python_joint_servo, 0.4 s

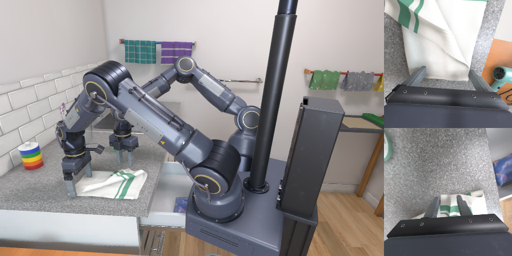R joints -19 63 20 75 -40 62 -37, 499 70 955, 0 0 -100, -100 -6 0, 43. L joints 0 52 -4 76 -22 54 34, 572 234 927, -2 2 -100, -40 92 3, 108. Torso joints 592. Base. Camera -81 663 1451, 39 -83 -39, -90 -43 3
right.servo_j([-0.340, 1.093, 0.357, 1.313, -0.704, 1.087, -0.650])
right.gripper.move(0.043)
left.servo_j([-0.002, 0.911, -0.078, 1.319, -0.384, 0.948, 0.602])
left.gripper.move(0.108)
torso.move(0.592)
base.move(0.000, 0.000, 0.000)

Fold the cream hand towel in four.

right.servo_j([-0.322, 1.110, 0.381, 1.318, -0.737, 1.083, -0.799])
left.servo_j([-0.006, 0.914, -0.082, 1.317, -0.387, 0.950, 0.605])
